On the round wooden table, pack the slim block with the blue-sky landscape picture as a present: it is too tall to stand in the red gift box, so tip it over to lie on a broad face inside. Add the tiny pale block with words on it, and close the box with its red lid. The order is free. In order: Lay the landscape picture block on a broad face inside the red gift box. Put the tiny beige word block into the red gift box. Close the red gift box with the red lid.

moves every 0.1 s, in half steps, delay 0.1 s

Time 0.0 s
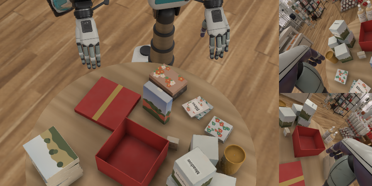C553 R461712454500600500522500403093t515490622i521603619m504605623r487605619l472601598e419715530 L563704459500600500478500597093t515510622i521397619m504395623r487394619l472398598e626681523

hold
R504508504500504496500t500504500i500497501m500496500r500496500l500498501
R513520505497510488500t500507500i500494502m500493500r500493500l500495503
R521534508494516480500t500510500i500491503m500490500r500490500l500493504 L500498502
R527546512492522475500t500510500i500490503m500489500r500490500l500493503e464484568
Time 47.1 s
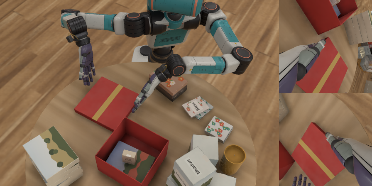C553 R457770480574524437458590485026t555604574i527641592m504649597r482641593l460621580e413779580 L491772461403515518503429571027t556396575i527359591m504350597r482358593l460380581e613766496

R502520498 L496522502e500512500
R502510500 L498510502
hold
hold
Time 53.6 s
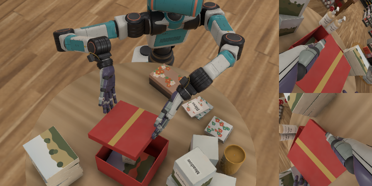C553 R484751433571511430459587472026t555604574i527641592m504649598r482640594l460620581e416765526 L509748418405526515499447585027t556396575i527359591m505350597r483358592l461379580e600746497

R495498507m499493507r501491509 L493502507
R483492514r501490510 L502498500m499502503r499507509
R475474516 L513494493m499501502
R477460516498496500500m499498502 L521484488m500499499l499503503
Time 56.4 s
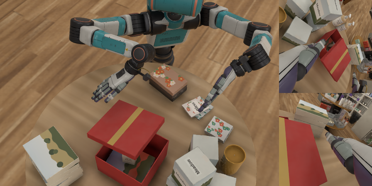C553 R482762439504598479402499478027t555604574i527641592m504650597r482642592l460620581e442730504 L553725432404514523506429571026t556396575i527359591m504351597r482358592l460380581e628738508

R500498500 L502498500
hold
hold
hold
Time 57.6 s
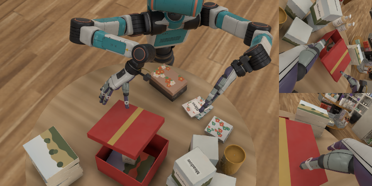C553 R483762439504598479403499478083t546516625i522609617m504618620r486616614l468609593e442730503 L554725432404514523506429571026t556396575i527359591m504351597r482358592l460380581e628738508

Rt481483496r501493504l503495504
Rt498493497
R498504504t497497498
R495512511
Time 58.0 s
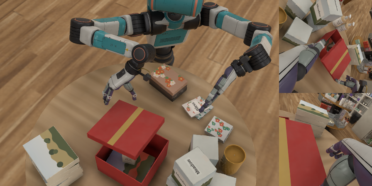C553 R483762439504598479403499478093t518490622i521604619m504606623r487607619l472602598e442730503 L554725432404514523506429571026t556396575i527359591m504351597r482358592l460380581e628738508

R491522515498500498500t497500500
R491528515498498498500
R493530511
R497532506e490508505
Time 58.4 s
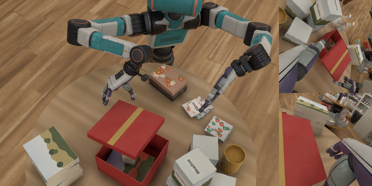C553 R481767442505597478403500477093t515490622i521604619m504606623r487606619l472602598e438733505 L554725432404514523506429571026t556396575i527359591m504351597r482358592l460380581e628738508

R498530502
R500524500
R501514494
R504502484
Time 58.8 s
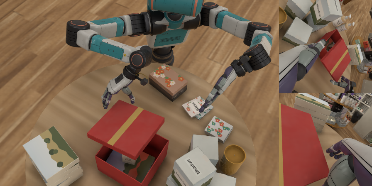C553 R481773442505598478403500477093t515490622i521604619m504606623r487606619l472602598e437735505 L554725432404514523506429571026t556396575i527359591m504351597r482358592l460380581e628738508

R506494473
R507490469
R509490467502500500500
R511490467
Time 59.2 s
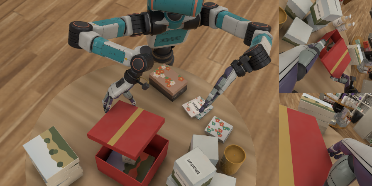C553 R482772435505598479403500477093t515490622i521604619m504606623r487606619l472602598e440734502 L554725432404514522506429571026t556396575i527359591m504351597r482358592l460380581e628738508

R509492467502500502500
R509492465502500502500
R511492465502500500500e529488483
R509492467502500500500
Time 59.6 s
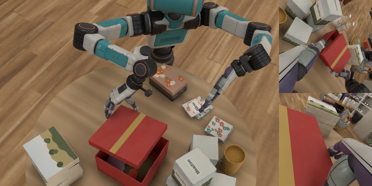C553 R485771428504598481403500477093t515490622i521604619m504606623r487606619l472602598e446733498 L554725432404514522506429571026t556396575i527359591m504351597r482358592l460380581e628738508

R509492467502500502500
R509492467502500502500
R509492467502500500500
R509492467502500500500
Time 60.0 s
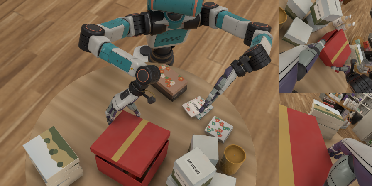C553 R487769420504599484403500477093t515490622i521604619m504606623r487606619l472602598e453731494 L554725432404514522506429571026t556396575i527359591m504351597r482358592l460380581e628738508

R508494473502500502500
R506494479
R503494490500500500500
hold
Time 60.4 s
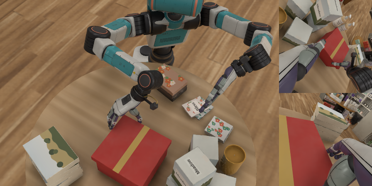C553 R488768414503599485403500477093t515490622i521604619m504606623r487606619l472602598e459731490 L554725432404514522506429571026t556396575i527359591m504351597r482358592l460380581e628738508

R500500500
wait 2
R497498510
R494496523
R491484535e478488520
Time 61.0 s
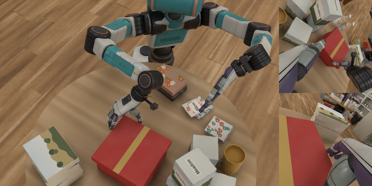C553 R488768415503599486403500477093t515490622i521604619m504606623r487606619l472602598e459731490 L554725432404514523506429571026t556396575i527359591m504351597r482358592l460380581e628738508

R488468543e476484524
R488454547e477480528
R487448549
R487444549
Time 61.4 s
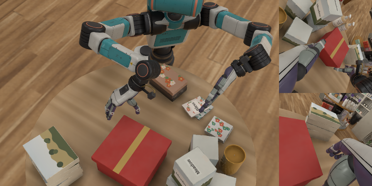C553 R486762424503599485403500477093t515490622i521604619m504606623r487606619l472602598e453728496 L554725432404514523506429571026t556396575i527359591m504351597r482358592l460380581e628738508

R490448545e487476529 L500498502
R491458537e493468533
R489462533e495470531
R491466529e494476527
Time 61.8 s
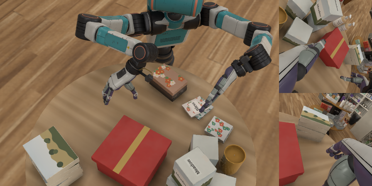C553 R483751433503599485403500477093t515490622i521604619m504606623r487606619l472602598e450722503 L554725432404514523506429571026t556396575i527359591m504351597r482358592l460380581e628738508

R494474523e498480520
R497486514e499486514 L500500500
R499494506
R500498502 L500498502
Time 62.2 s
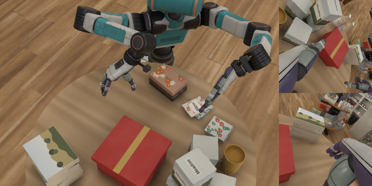C553 R482746438503599485403500477093t515490622i521604619m504606623r487606619l472602598e448718508 L554725432404514523506429571026t556396575i527359591m504351597r482358592l460380581e628738508

hold
hold
hold
hold
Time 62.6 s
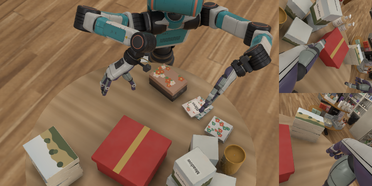C553 R482745438503599485403500477093t515490622i521604619m504606623r487606619l472602598e448718508 L554725432404514523506429571026t556396575i527359591m504351597r482358592l460380581e628738508

hold
hold
hold
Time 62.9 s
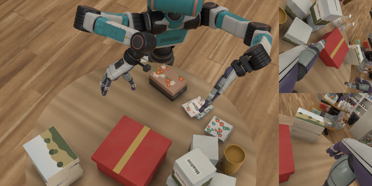C553 R482745438503599486403500477093t515490622i521604619m504606623r487606619l472602598e449718508 L554725432404514523506429571026t556396575i527359591m504351597r482358592l460380581e628738508

hold
hold
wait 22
R500498502 L500498502
done
